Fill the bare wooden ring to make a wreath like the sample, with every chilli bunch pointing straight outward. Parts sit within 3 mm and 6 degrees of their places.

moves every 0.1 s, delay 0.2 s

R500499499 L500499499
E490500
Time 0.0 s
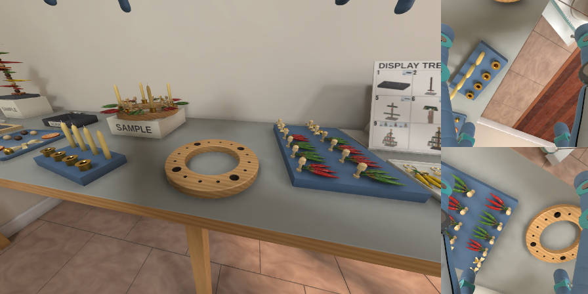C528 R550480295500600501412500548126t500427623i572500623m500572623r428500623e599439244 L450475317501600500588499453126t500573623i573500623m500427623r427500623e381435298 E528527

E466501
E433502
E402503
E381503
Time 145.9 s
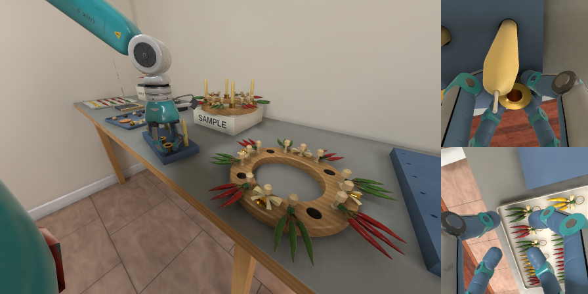C529 R605496230500600500598500481040t500473623i526500623m500527623r473500623e621450160 L463549340500600500598500478020t500517623i517500623m500483623r483500623e406451332 E538529

Li482500490m500518490
L500486499
L500464499
L506452496500502499500i483500491
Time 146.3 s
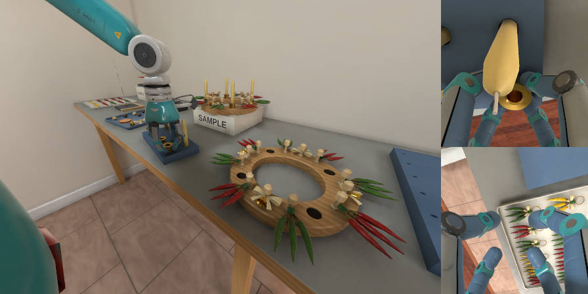C529 R605496230500600500598500481040t500473623i526500623m500527623r473500623e621450160 L463545340499600500598500478018t500516622i516500623m500484623r484500623e405450331 E538529

L516454489500506500500
L531467481500510501500e520487507
L545481474500514501500e542486516
L552493469501516501500e557488519
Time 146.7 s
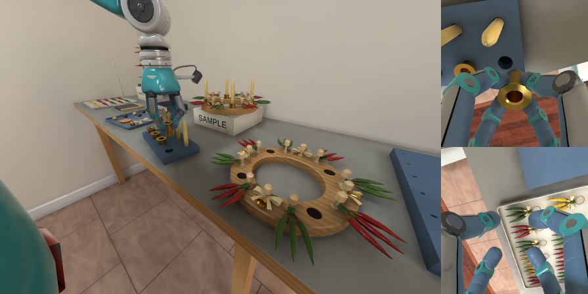C529 R606496230500600500598500481040t500473623i526500623m500527623r473500623e622450160 L473529334500600500595500468018t500516622i516500623m500484623r484500623e405445329 E538529

L554501468501517501500
L553506468500516501500
L551510470500516500500
L545513473500514500500
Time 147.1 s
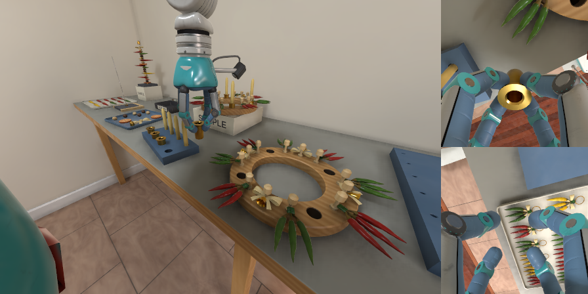C529 R605496230500600500598500481040t500473623i526500623m500527623r473500623e621450160 L496530320498600501584502445018t500516622i516500623m500484623r484500623e432442336 E538529

L536514478500511500500e550508500
L524515485500508500500e535509499
L513514491e520510500
L505510496499502500500e510507500
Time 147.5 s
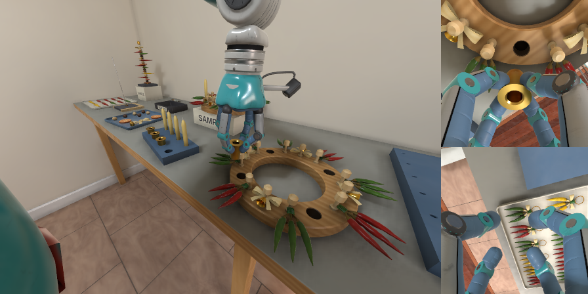C529 R606497230500600500598500481040t500473623i526500623m500527623r473500623e621450160 L509536312497600502575503434018t500516622i516500623m500484623r484500623e454446337 E538529

hold
hold
hold
hold
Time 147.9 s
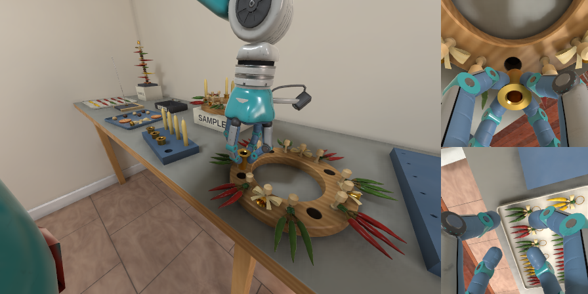C529 R605496230500600500598500481040t500473623i526500623m500527623r473500623e621450160 L511539311497600501573503432018t500516622i516500623m500484623r484500623e457447337 E538529

hold
L499499500
hold
hold
